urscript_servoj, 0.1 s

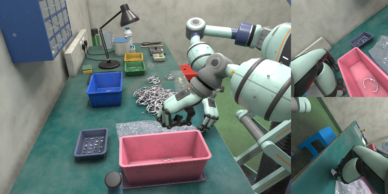R joints 100 29 -121 124 -134 29 -162, 417 16 25, 36 4 -93, -9 100 0, 0, tips 18 39 125, 22 52 126, 5 48 126, -13 47 122. L joints 97 54 -82 106 67 -78 53, 595 244 221, 1 0 -100, -100 1 -1, 10, tips 17 -29 106, 18 -65 108, 6 -43 74, -10 -40 66. Torso joints 284. Camera 712 765 629, -6 -87 -49, -100 9 -4
servoj([1.7416, 0.5146, -2.1156, 2.1715, -2.3431, 0.5067, -2.8204]) # right
rq_move(255) # right
set_thumb([0.018, 0.039, 0.125]) # right
set_index([0.022, 0.052, 0.126]) # right
set_middle([0.005, 0.048, 0.126]) # right
set_ring([-0.013, 0.047, 0.122]) # right
servoj([1.6848, 0.9399, -1.4292, 1.8514, 1.1761, -1.3610, 0.9182]) # left
rq_move(229) # left
set_thumb([0.017, -0.029, 0.106]) # left
set_index([0.018, -0.065, 0.108]) # left
set_middle([0.006, -0.043, 0.074]) # left
set_ring([-0.010, -0.040, 0.066]) # left
set_torso([0.284])

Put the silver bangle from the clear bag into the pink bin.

servoj([1.7259, 0.5146, -2.1120, 2.1697, -2.3586, 0.5131, -2.8165]) # right
set_thumb([0.016, 0.037, 0.123]) # right
set_index([0.021, 0.058, 0.126]) # right
set_middle([0.004, 0.059, 0.125]) # right
set_ring([-0.014, 0.060, 0.122]) # right
servoj([1.6881, 0.9463, -1.4258, 1.8524, 1.1835, -1.3664, 0.9107]) # left
rq_move(228) # left
set_thumb([0.017, -0.029, 0.107]) # left
set_index([0.018, -0.064, 0.108]) # left
set_middle([0.006, -0.043, 0.073]) # left
set_ring([-0.010, -0.040, 0.065]) # left
